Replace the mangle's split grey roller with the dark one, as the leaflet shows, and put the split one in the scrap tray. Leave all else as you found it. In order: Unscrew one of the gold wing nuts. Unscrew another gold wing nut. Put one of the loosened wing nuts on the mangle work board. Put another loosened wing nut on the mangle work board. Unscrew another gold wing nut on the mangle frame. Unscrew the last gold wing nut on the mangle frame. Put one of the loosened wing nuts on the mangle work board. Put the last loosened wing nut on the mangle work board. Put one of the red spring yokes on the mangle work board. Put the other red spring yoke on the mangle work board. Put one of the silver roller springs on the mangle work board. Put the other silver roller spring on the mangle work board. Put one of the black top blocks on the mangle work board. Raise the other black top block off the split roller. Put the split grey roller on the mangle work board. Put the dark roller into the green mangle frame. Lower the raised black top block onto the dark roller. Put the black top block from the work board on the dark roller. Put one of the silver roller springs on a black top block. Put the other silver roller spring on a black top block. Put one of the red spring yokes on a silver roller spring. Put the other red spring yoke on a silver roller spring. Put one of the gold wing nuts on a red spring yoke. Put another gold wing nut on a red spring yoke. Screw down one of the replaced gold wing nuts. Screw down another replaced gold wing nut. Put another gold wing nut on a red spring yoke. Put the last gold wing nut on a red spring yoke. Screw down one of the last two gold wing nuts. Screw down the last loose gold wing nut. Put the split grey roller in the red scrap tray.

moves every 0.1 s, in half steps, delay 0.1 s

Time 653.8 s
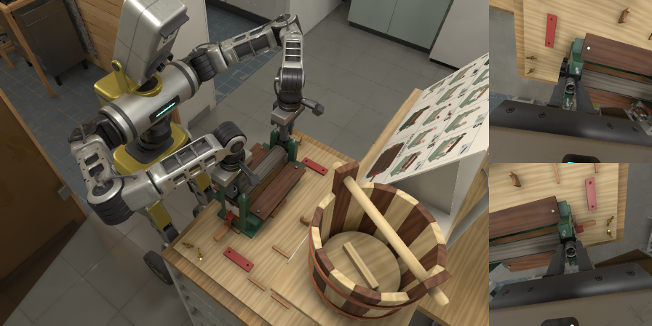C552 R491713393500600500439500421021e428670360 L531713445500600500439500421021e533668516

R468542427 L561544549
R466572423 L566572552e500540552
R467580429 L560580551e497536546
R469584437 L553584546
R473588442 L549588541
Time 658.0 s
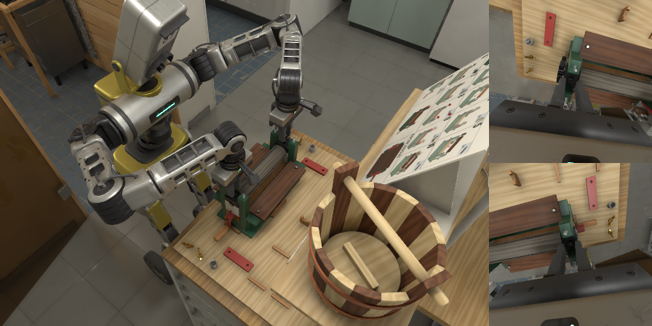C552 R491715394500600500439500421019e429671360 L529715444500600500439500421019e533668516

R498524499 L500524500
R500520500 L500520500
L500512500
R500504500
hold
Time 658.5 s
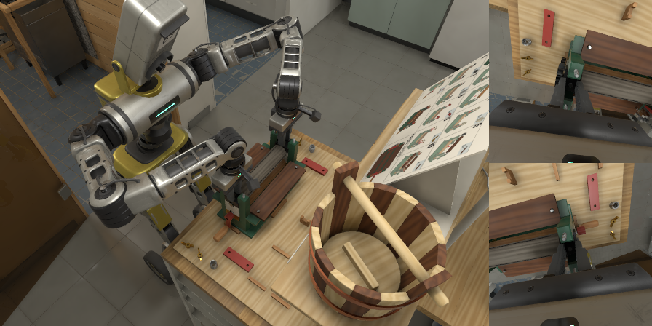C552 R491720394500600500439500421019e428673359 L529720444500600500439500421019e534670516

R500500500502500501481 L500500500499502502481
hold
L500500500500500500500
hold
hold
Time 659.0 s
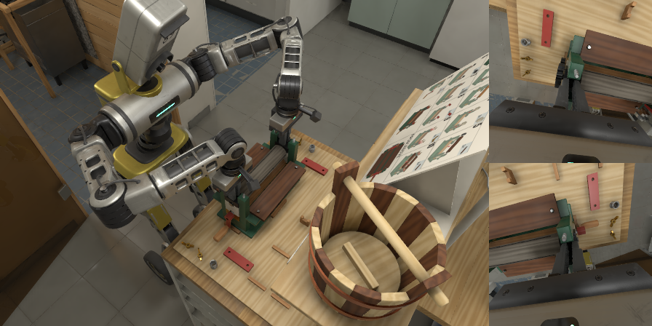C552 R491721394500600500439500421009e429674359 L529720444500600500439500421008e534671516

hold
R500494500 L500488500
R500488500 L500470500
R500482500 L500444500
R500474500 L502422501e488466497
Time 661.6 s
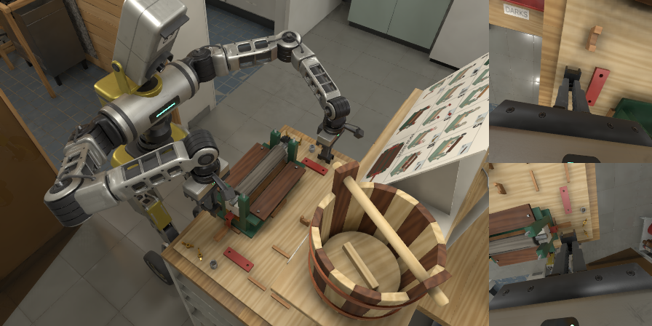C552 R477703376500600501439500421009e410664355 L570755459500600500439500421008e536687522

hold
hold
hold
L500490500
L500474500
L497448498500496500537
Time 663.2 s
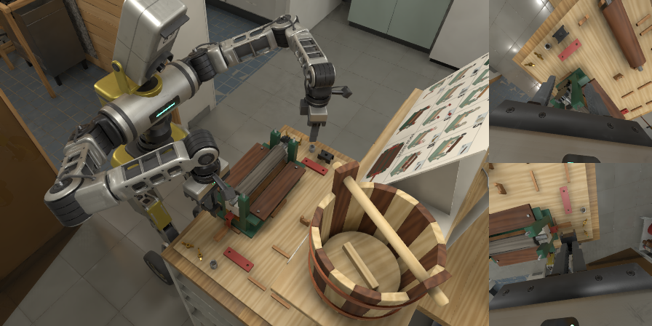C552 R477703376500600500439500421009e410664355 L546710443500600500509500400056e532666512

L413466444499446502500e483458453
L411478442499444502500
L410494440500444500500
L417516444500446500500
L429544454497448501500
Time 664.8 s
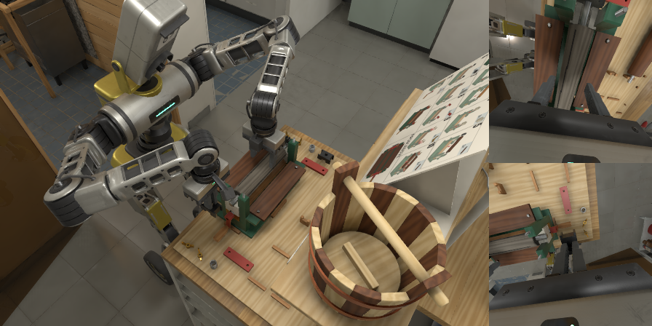C552 R477703376500600501439500421009e410664355 L512717421500600500579500439056e528658492

L502558501
L500550500
L498534499
L499516502
hold
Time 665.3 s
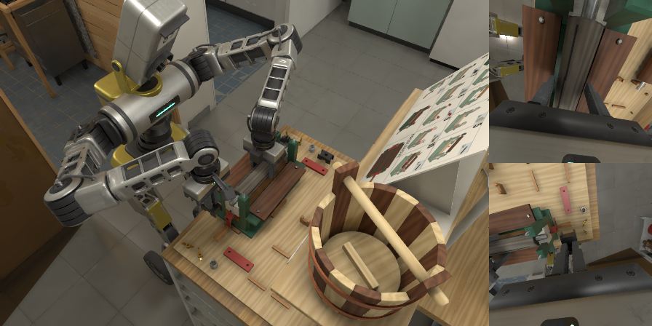C552 R477703376500600501439500421009e410664355 L512729421500600500579500439056e530663490

L500500500
L500500500500500500460
L500500500500500500460
L500500500500500500460
L500500500500500500490
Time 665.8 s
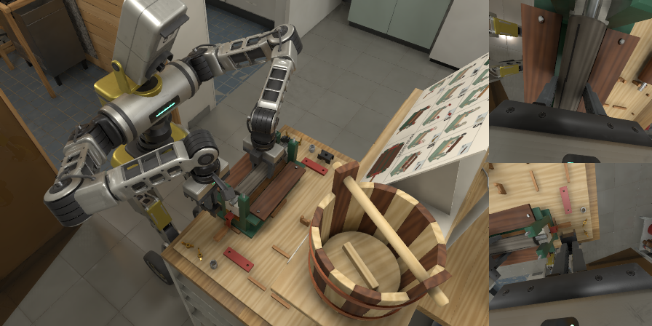C552 R477703376500600501439500421009e410664355 L512729422500600500579500439047e530663491

L500500500500500500490
L500500500500500500490
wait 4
L500488500
L500472500
L501444498e488474507
L501416498e485466509
L501400498e482464510
L510402499e483468508
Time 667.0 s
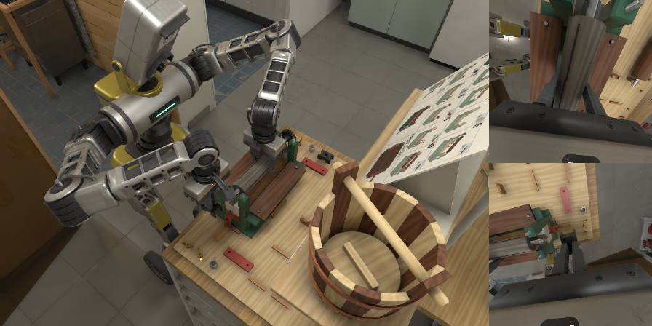C552 R477703376500600501439500421009e410664355 L512716422500600500579500439047e527656492

L538422501e490482508
L568450499e498496506
L587490499e509514504
L591526499e516526501
L587548499e518534498
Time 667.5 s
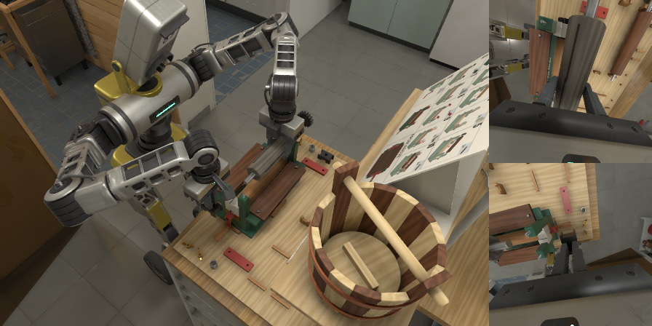C552 R477703376500600500439500421009e410664355 L525703421500600500579500439047e526656493

L581556500e517536496
L575562501e516538494
L572566499e515538491
L568570499e513540487
L562574500e513542484
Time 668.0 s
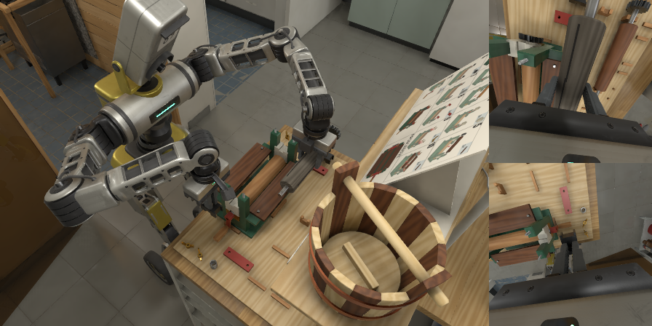C552 R478703376500600501439500421009e410664355 L548720421500600500579500439047e531666491

L556578498e510544480
L552582498e508546481
L543584499e507548478
L532580499e505546482
L516566498e502536489
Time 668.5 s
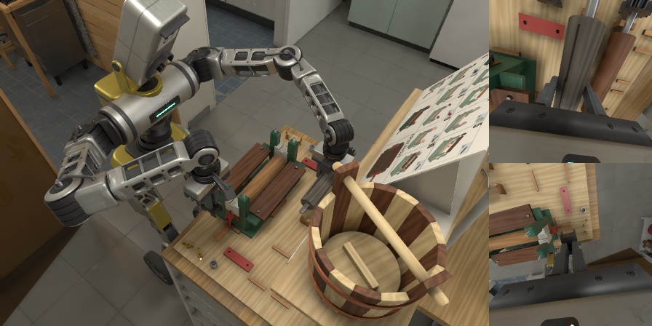C552 R478703376500600501439500421009e410664355 L564743421500600500579500439047e534679486

L504548500e503524492
L500530500e501516498
L498518499e501512498
Le501508498
hold
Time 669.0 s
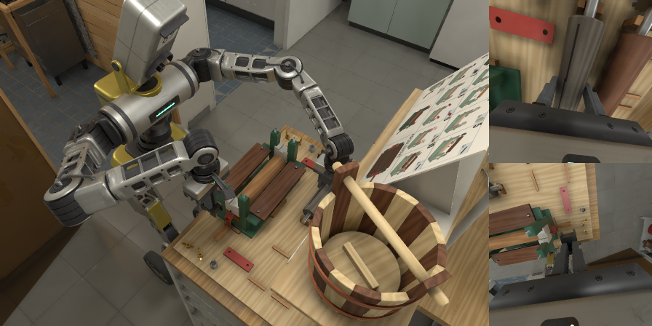C552 R477703377500600500439500421009e410664355 L566756421500600500579500439048e534686484

L501500498
hold
L500496500500500500500
hold
hold
hold
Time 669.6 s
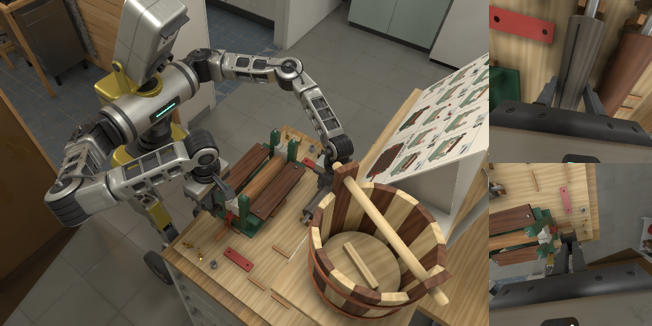C552 R477703376500600501439500421009e410664355 L566756421500600500579500439047e534687484

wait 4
L500496500500500500510
L500500500
hold
hold
hold
L500494500
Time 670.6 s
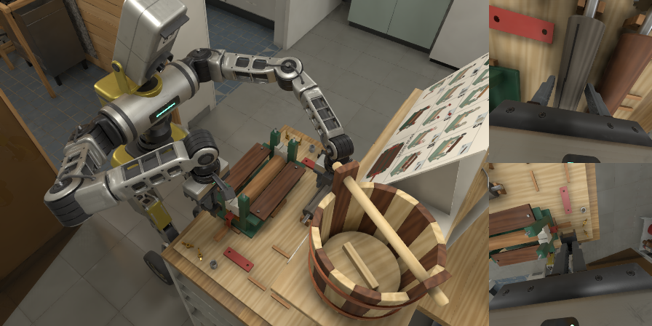C552 R477703376500600500439500421009e410664355 L566756421500600500579500439057e534687484

L501482498
L501460498
L500436500498500499500
L507420493495500497500
L521418483494500491500
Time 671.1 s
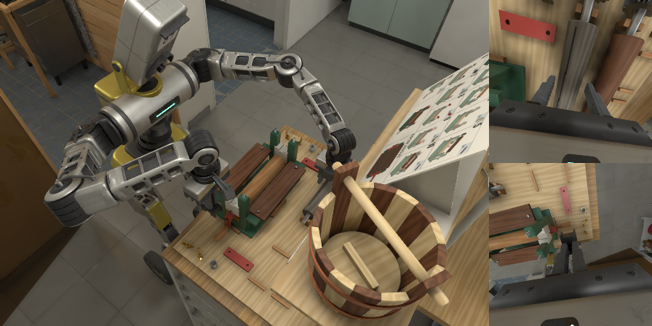C552 R477703376500600501439500421009e410664355 L566745421501600499579499439057e534681485

L538452470489500484500
L553500458484500477500
L548526462483500479500
L532528476488500485500
L516520489494500491500
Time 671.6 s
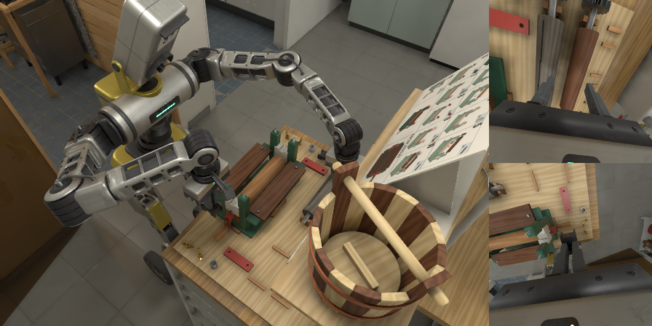C552 R477703376500600501439500421009e410664355 L576739413515598488578481440057e533681482

hold
L500502500498500499500
L500500500
hold
hold
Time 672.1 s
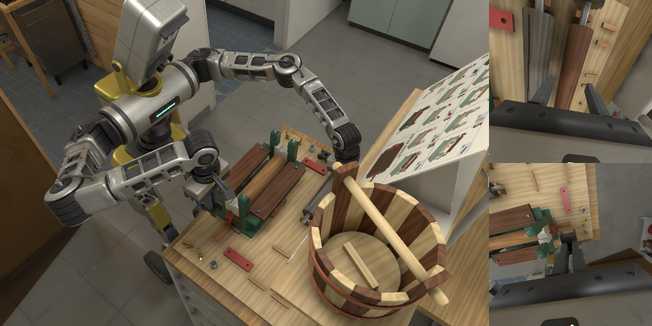C552 R477703376500600501439500421009e410664355 L578742411519597485577476441057e533682483

L504514498
L507532497
L509550494
L511560490
L510552492
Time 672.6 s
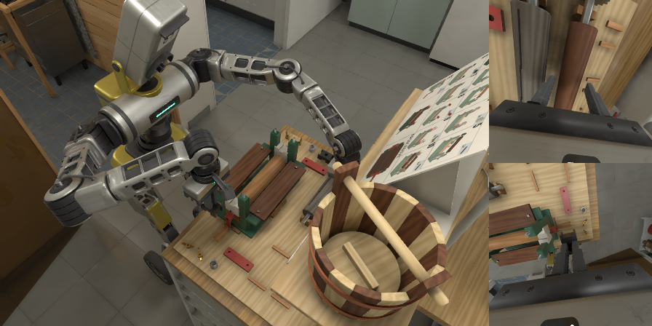C552 R477703376500600500439500421009e410664355 L580750410519597485577476441057e533686481

L506534494
L502516497
hold
L500500500
L500500500500500500460
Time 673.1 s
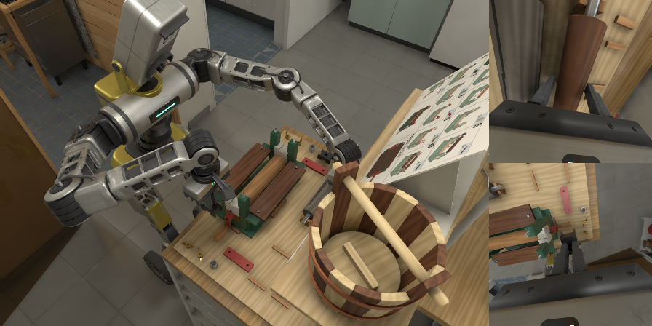C552 R477703376500600501439500421009e410664355 L581757409519597485577476441057e532691477

L500500500500500500460
L500500500500500500460
L500500500500500500490
L500500500500500500490
L500500500500500500490
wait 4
L500486500
L497468501
L488436500500500500500
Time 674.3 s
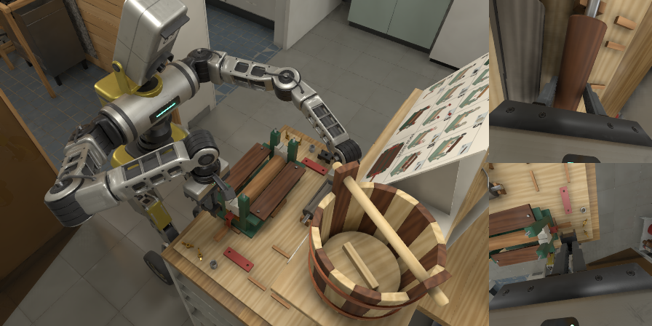C552 R478703376500600501439500421009e410664355 L581755409519597486577477441047e532690478

L473410504501500503500
L457400508504500505500e499436521
L444406509506500506500
L435412513505500508500
L428418515505500508500
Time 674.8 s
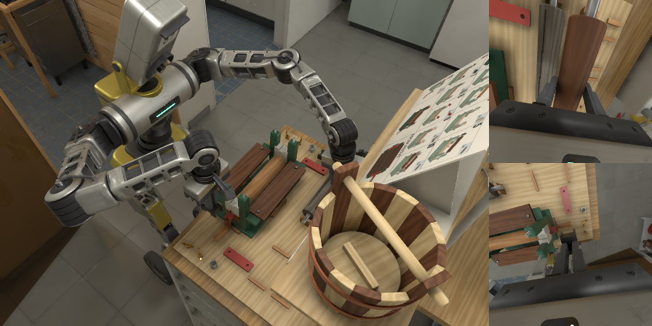C552 R478703376500600501439500421009e410664355 L570733411515598489578481440047e532678482

L422422514505500508500
L418426513505500508500
L412430515505500508500
L411436516506500506500
L406440516507500507500e484460511
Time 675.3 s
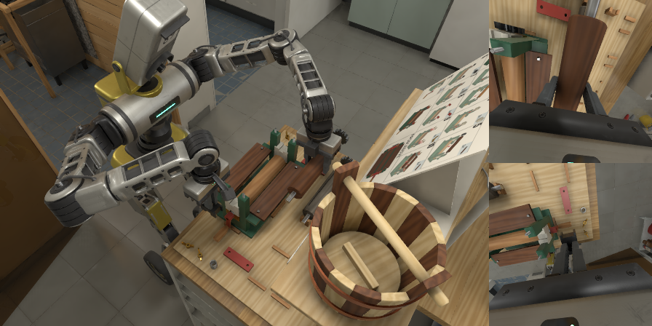C552 R478703376500600501439500421009e410664355 L546713416508600494579490439047e529663490

L404446516506500509500e484462511
L399456516505500508500e486468510
L398472517505500508500e487474508
L404500516505502508500e492486505
L415532514e499498502
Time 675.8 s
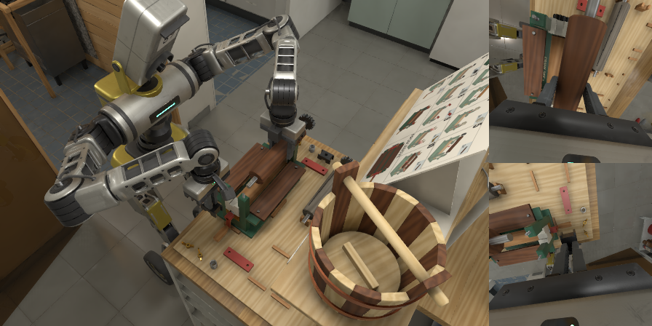C552 R477703376500600501439500421009e410664355 L522704420502600499579498439047e526656492

L447560508502500504500e507512497
L479574503e512524496
L496562500e512524496
L500538500e508516498
L497514501e504506500
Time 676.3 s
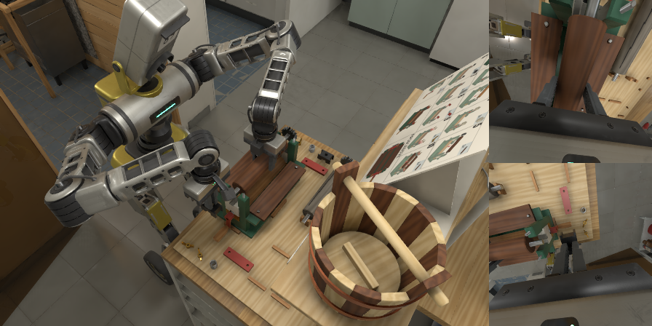C552 R478703376500600501439500421009e410664355 L512720421500600500579500439047e528660491

L497502501e500500500
hold
hold
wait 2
L499500502
L499504502
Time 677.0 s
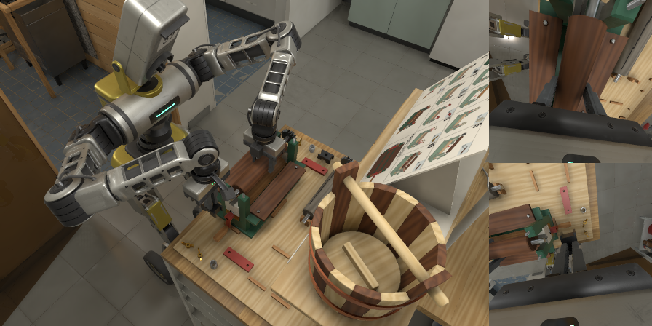C552 R477703376500600501439500421009e410664355 L512722421500600500579500439047e529661491

L500508500
L498508499
L497506501
L499506502
L500508500
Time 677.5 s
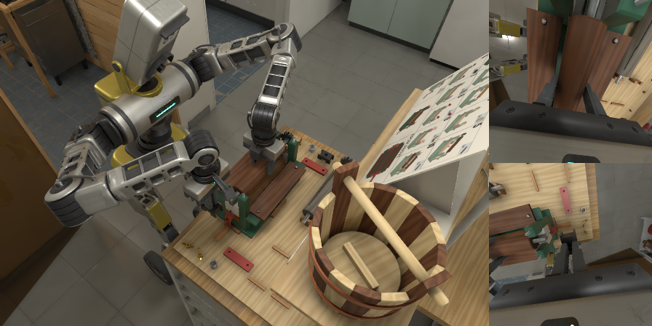C552 R477703376500600501439500421009e410664355 L512725421500600500579500439047e529662491

L500508500
L500506500
L499506502
L499506502
L500506500
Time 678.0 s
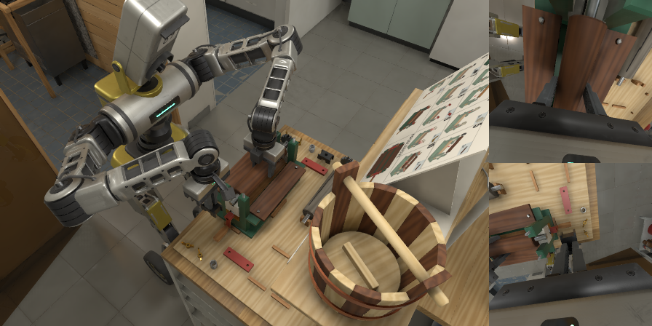C552 R477703376500600501439500421009e410664355 L512728421500600500579500439047e530663491

L500502500
hold
hold
L498500499498500499510
hold
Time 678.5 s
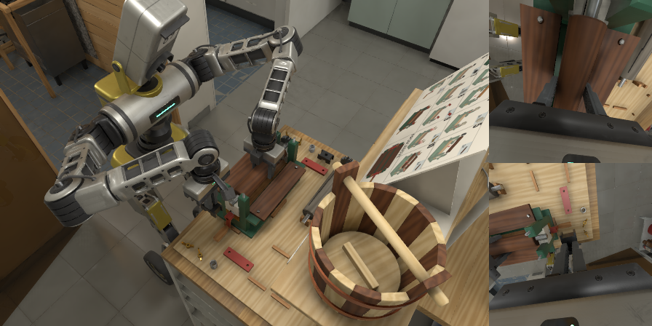C552 R477703376500600501439500421009e410664355 L512730421500600500579500439048e530664491

hold
hold
L502498501
L500482500
L500460500
L500432500
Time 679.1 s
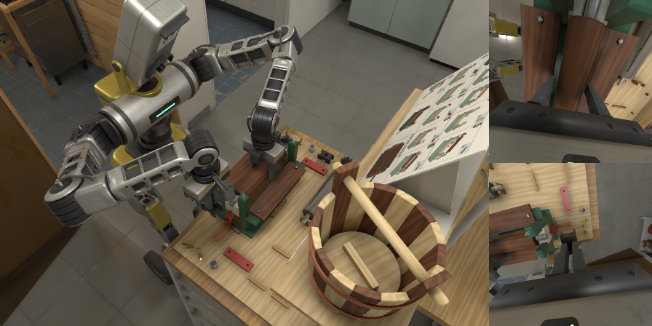C552 R477703376500600501439500421009e410664355 L512727421500600499579499439057e529662491

L504410505502504501462e484464511
L519406515502516501500e487468520
L540416526500526500500e497482531
L565444542500538500500e508502546
L584474554500548500500e516518553
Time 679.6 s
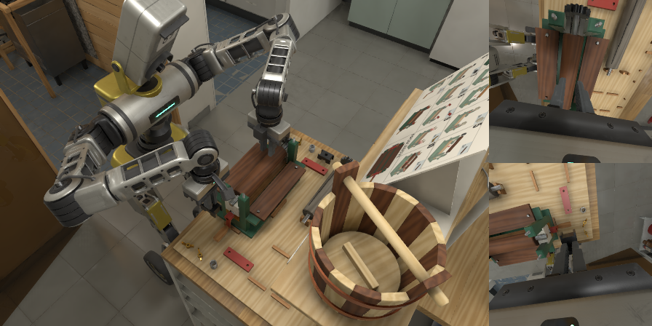C552 R477703376500600501439500421009e410664355 L517706424500600500572500430019e527656496

L591500559500552500500
L589518558500552500500
L587532556501552498500
L584540554501552498500
L581550552501554498500
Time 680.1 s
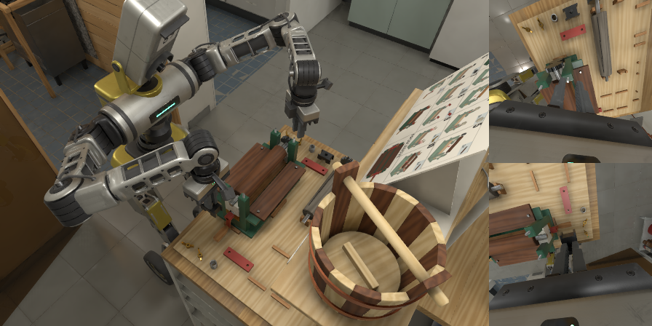C552 R477703376500600501439500421009e410664355 L543707442500600499527499404019e533667513

L577558550500554500500e508534536
L571568546500552500500
L564576541501552498500
L555584536501554498500
L547590530500552500500
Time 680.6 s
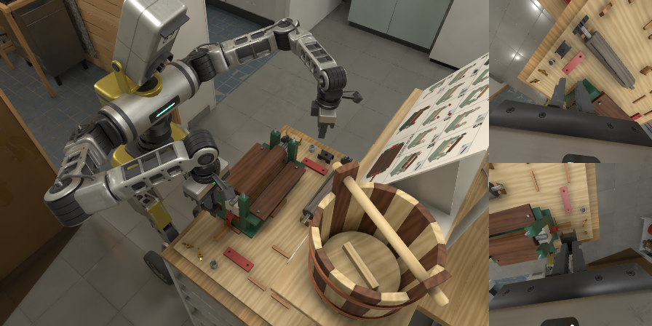C552 R477703376500600500439500421009e410664355 L561723453500600500482500402019e535676520

L534594524500550500500
L524588515500546500500
L512568508500534500500
L505544503499520497500
L502520501499510497500
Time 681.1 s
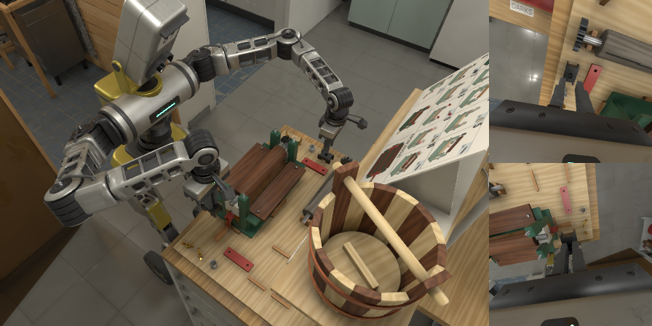C552 R477703376500600501439500421009e410664355 L570747459499600500442500418019e536686522

hold
hold
hold
hold
L499508497
L498520496
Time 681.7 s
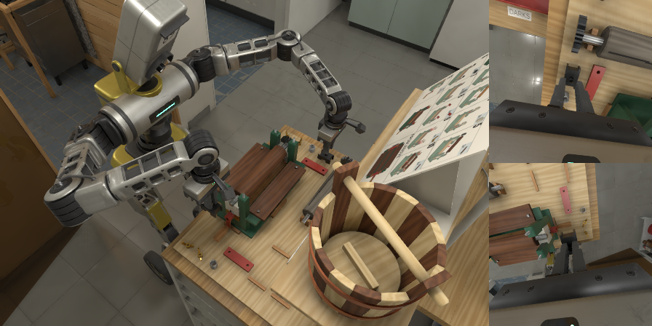C552 R477703376500600501439500421009e410664355 L570750459500600500439500421019e536687522

L498524499e500498496
L500520500e502498494
L500510500500498500500
hold
hold
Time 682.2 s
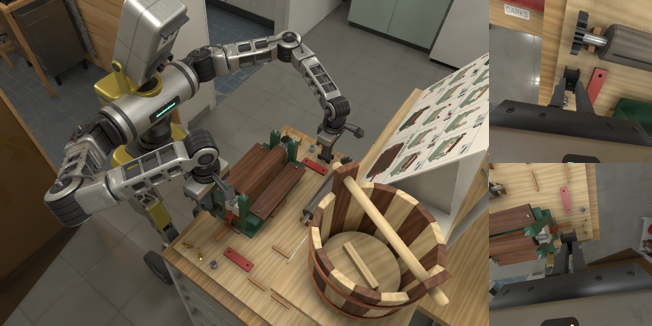C552 R477703376500600501439500421009e410664355 L570754459500600500439500421019e536687522

L500500500500500500480
hold
hold
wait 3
R500496500 L500488500
R502492501 L498472499
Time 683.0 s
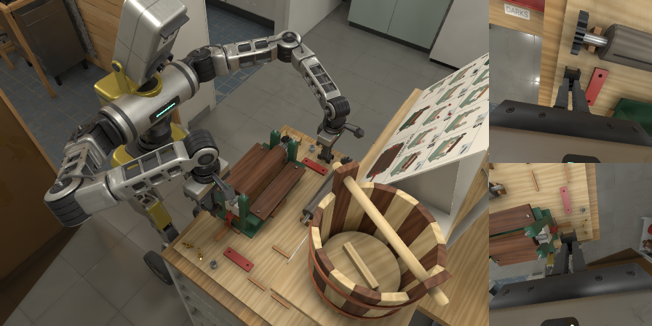C552 R477703376500600501439500421009e410664355 L570754459500600500439500421009e536687522

R506490506 L492448497
R508490510 L484428495
R511490516 L473416490
R516492523 L464412486
R522496529 L454416482
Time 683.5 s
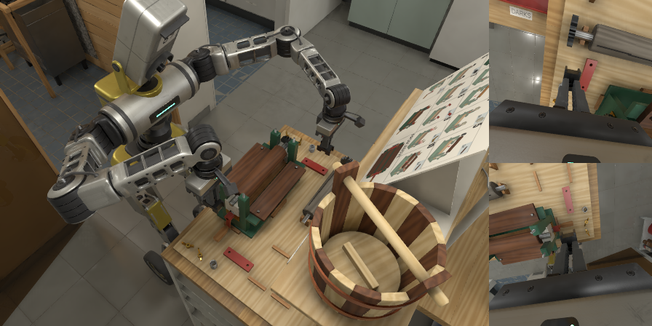C552 R479700379500600500439500421009e413662357 L566739458500600500439500421009e535682523

R524498532498498499500 L448418481
R528502535 L445422479e493464493
R529506536 L440426478e493460486
R528512535 L437428476
R524514532 L435432475
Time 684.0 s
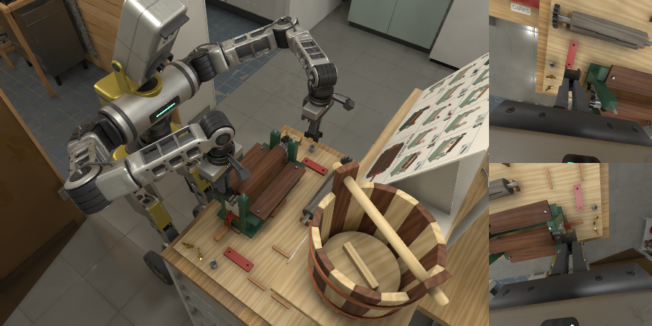C552 R487701389500600500440500420009e423661362 L550714452501600500439500421009e533671520

R520516525 L429436473
R516518520 L427446472
R508518513 L437474476
R505516508 L451504480
R503514502 L472522489
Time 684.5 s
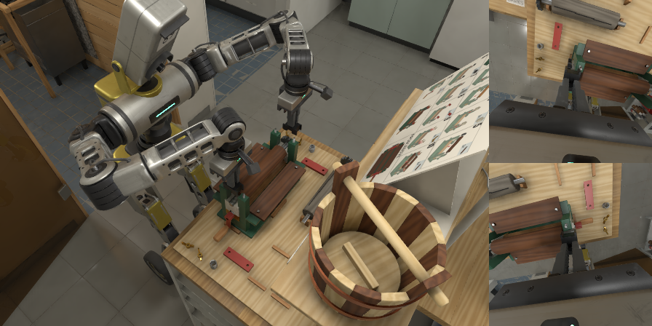C552 R491705394500600500440500420009e427662363 L533701445501600500439501421009e532665515

R500510500 L491526496
L500516500
hold
R500500500
hold
hold
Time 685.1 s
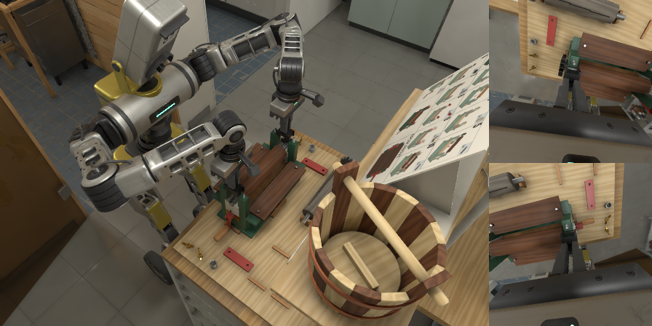C552 R491707394500600500440500420009e427663363 L529706444500600500439500421009e532666514

R500502500500498500500 L500502500
R498506499500492500500 L502508501e498498503
R498510499502490501500e497500498 L502512501e500498504
R498510499e498500499 L500510500
R500510500 L500510500
R500510500 L500512500
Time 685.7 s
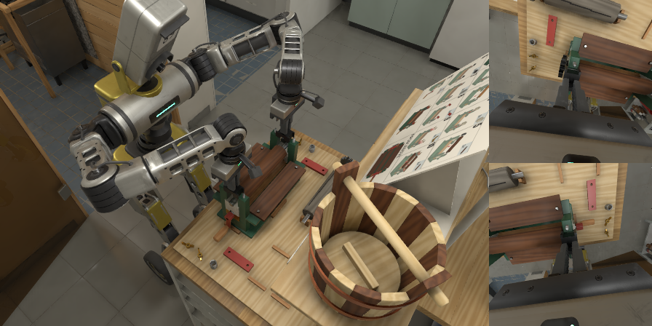C552 R491709394500600500444500417009e427663363 L529708444500600500439500421009e532666515

R500510500 L500512500
R500510500 L500512500
R500510500 L500510500
R500510500 L500510500
R500510500 L500510500
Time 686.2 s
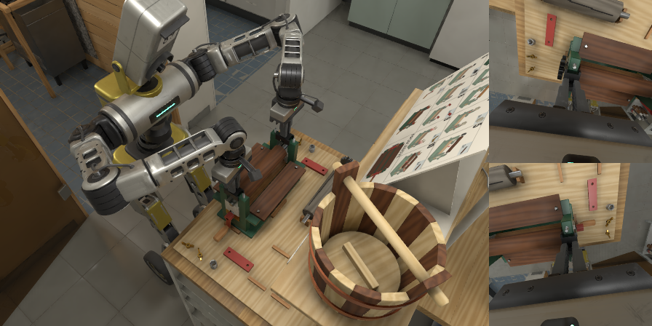C552 R491712394500600500444500417009e427665362 L529711444500600500439500421009e533668515

R500510500 L500512500
R500510500 L500512500
R500510500 L500510500
R500510500 L500510500
R500510500 L500510500
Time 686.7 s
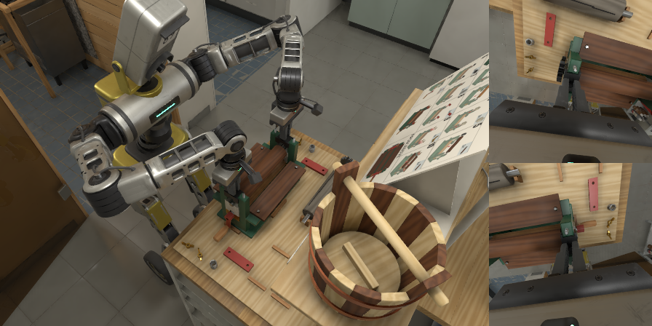C552 R491715394500600500444500417009e427666361 L529714444500600500439500421009e533669515

R500510500 L500510500
R500510500 L500512500
R500510500 L500512500
R500510500 L500510500
R500510500 L500510500
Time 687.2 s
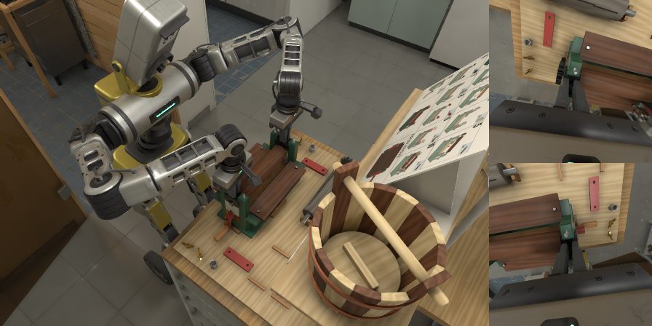C552 R491718394500600500444500417009e427668361 L529717444500600500439500421009e534671515

R500510500 L500510500
R500510500 L500510500
R500510500 L500510500
R500508500 L500508500
hold
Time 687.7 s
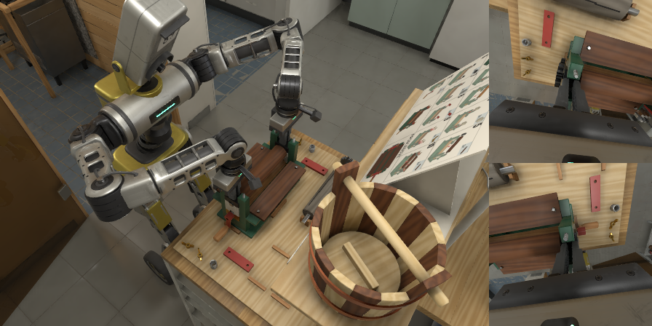C552 R491721394500600500444500417009e428669360 L529720444500600500439500421009e534671515

hold
R500500500 L500500500
hold
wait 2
R500500500500500500511 L500500500500500500511
hold
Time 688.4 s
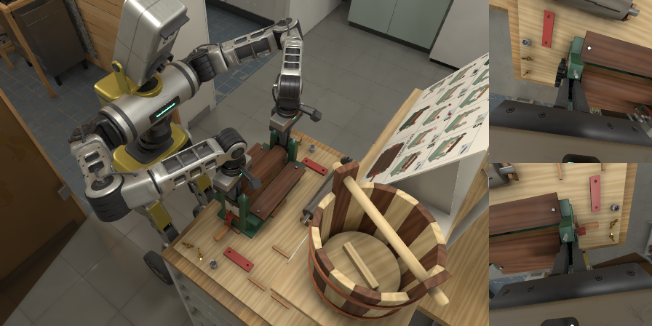C552 R491721394500600500444500417009e428669360 L529720444500600500439500421008e534672515

hold
hold
R500496500 L500496500
R500484500 L500486500
R497470493 L505474503
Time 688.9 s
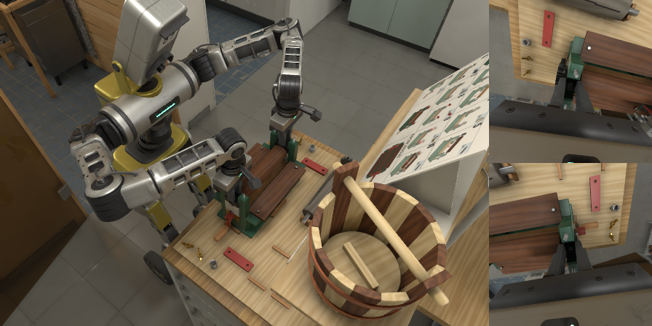C552 R491720394500600500444500417020e427669360 L529719444500600500439500421019e534672515

R490456479 L518464516
R481458459500500500515 L535468530500500500515
R472490437500502500500 L553500544
R465526422 L562534552
R465550422500502500500 L562554552
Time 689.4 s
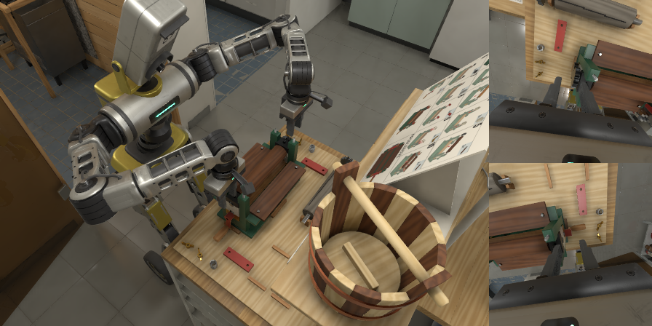C552 R486713383500600500443500418035e421667358 L539715452500600500439500421034e533672521

R469562430500504500500e451530473 L558560547e496528540
R472570437 L553566544500500500500
R475576443497502501500 L549572541
R477582452 L544578538
R483584460500504500500 L539578532
